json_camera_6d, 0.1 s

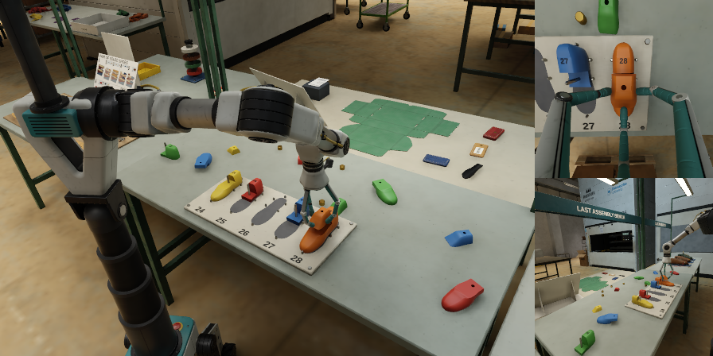R 156 132 1313, 12 81 58, 33 52 -79, 44, tips 0 -31 199, 27 16 199, -19 11 198. Base. Camera 954, -10 -82 -57
{"arm": {"position": [0.156, 0.132, 1.313], "rotation": [0.935, -0.287, 0.209, 0.335, 0.515, -0.789], "gripper": 0.044, "thumb": [0.000, -0.031, 0.199], "index": [0.027, 0.016, 0.199], "middle": [-0.019, 0.011, 0.198]}, "base": [0.000, 0.000, 0.000]}

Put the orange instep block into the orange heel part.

{"arm": {"position": [0.156, 0.138, 1.316], "rotation": [0.935, -0.287, 0.209, 0.335, 0.515, -0.789], "gripper": 0.029, "thumb": [0.000, -0.025, 0.198], "index": [0.020, 0.008, 0.197], "middle": [-0.019, 0.011, 0.198]}, "base": [0.000, 0.000, 0.000]}
